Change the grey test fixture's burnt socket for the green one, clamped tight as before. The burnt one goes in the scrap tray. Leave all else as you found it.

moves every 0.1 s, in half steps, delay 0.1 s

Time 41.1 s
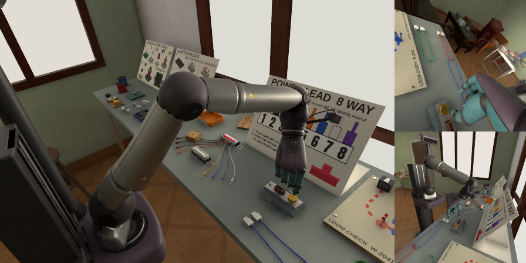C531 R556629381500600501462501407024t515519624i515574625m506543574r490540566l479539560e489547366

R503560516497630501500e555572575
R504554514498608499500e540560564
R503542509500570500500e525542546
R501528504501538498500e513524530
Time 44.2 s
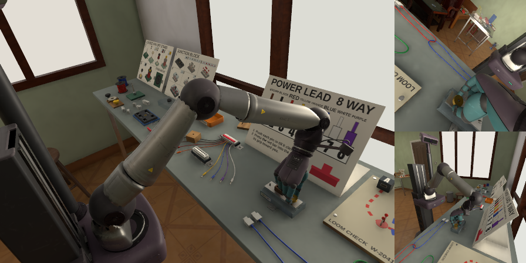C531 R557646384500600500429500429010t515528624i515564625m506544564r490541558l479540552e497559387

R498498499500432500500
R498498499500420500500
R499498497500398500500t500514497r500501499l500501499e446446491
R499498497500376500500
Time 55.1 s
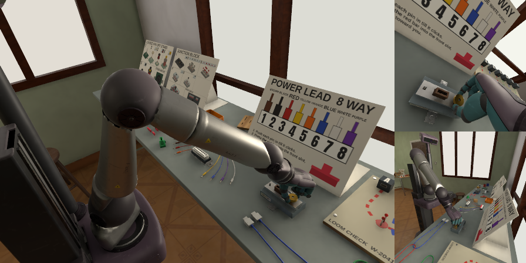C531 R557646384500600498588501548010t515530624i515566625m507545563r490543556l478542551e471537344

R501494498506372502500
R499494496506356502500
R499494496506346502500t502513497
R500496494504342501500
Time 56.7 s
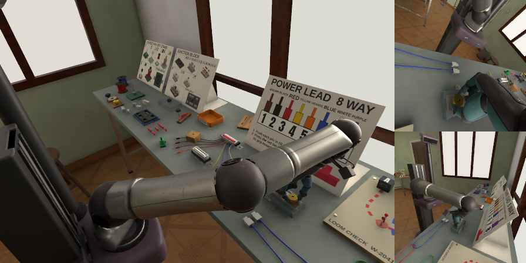C531 R557646384500600500400500504011t516529624i515565625m507545563r490543556l478542551e512583339

R498496499t499506498i502492498
R498492499500508500500t500501500i500499500e500506494
R498490499500546500500t500498500i500502500
R497486497500590500500t500496500i500504500
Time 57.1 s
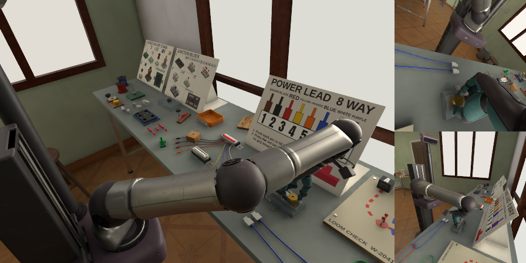C531 R557645384500600500400500507013t516528624i515566626m507545563r490543556l478542551e512583339

R497486497500626500500
R496486499500642500500i500502500
R498490499502650501500t500499500m500499505r500499502l500499501e418446395
R497492501502652501500t499499500m500498507r500498506l501498505e405436404
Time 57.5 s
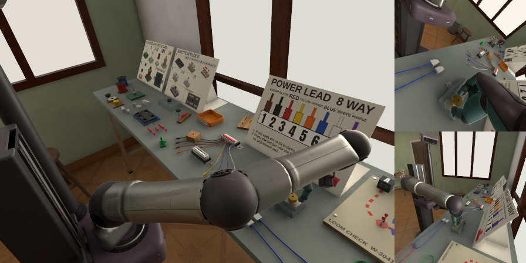C531 R557644384501600499425501566018t516525624i515570626m507545563r490543556l478542551e506580328

R498494499504652501500m500498508r500498504l500498504
R497496501503652499500m499500506r500497504l501498506
R496498499503652499500r500498504
R496500499503652499500l501500504
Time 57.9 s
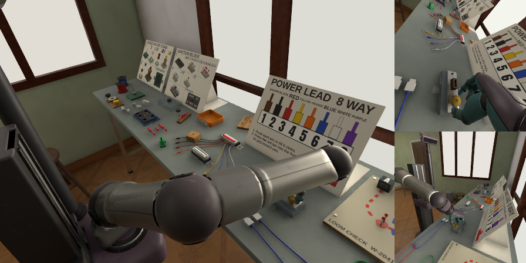C531 R557643384500600499499501600018t515524624i515570626m506543572r490540562l479539557e491568315

R496502499503652499500m500500502r500500502l500500502
R496502499501646498500r500500502
R497498497501626496500r500501501
R499494496502600494500r500501501
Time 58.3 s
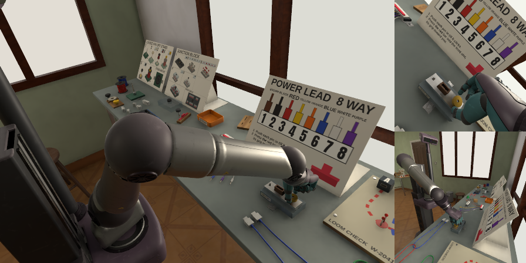C531 R557644384497600499572503570018t515524624i515570626m506543574r490539565l478539559e475547326

R500492494500580494500e460442636
R499492496499570496500e467458628
R499492497499566497500e471470627
R498492499501564498500e474480626
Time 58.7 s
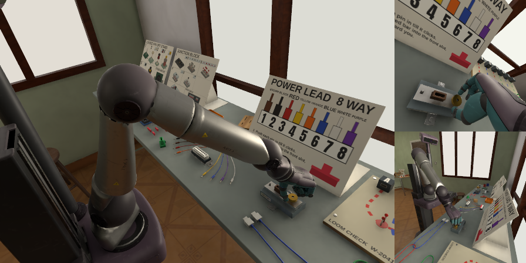C531 R557644384499600500595501530018t515524624i515570626m506543574r490540566l478539560e469535349

R498494499501564498500e474488624
R498494499499564497500
R500494500499564497500
R501494498498572499500
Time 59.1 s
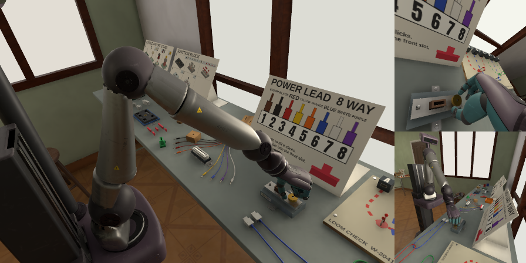C531 R556644384499600501600501495018t515524624i515570626m506543574r490540566l478539560e465532369

R501494498498590499500e492520609
R501496498498608499500
R501494498497626497500
R501496498496640499500
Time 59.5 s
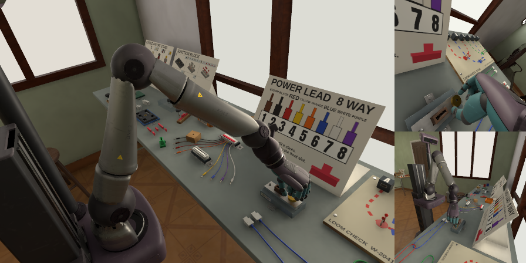C531 R557643384499600501585502448018t515524624i515570626m506543574r490540566l478539560e463535386

R498498499496648499500
R497500501497650501500e576580577
R495502503499650502500
R495502503499652502500
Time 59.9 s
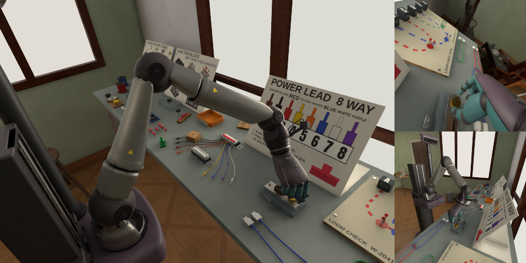C531 R557643383501600500521500402018t515524624i515570626m506543574r490540566l478539560e470545401

R495508503501652503500
R497512501501652503500
R497516501503650503500
R498516499503642505500
